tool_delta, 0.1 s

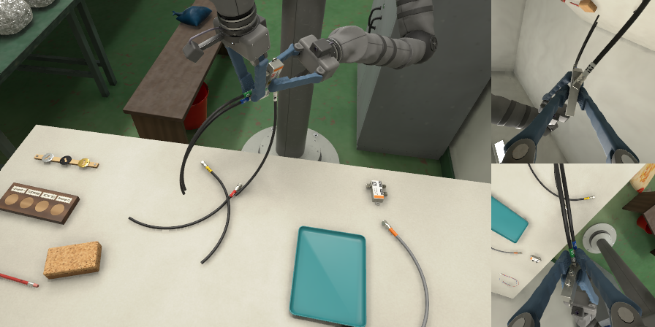R -1 477 570, 13 98 12, -65 -1 76, 11. L 35 467 594, -76 -13 -64, 58 31 -75, 16. Camera 753, -3 78 62, 100 4 0

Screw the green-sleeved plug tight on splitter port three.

R500500500500500500489 L501497499500500514484
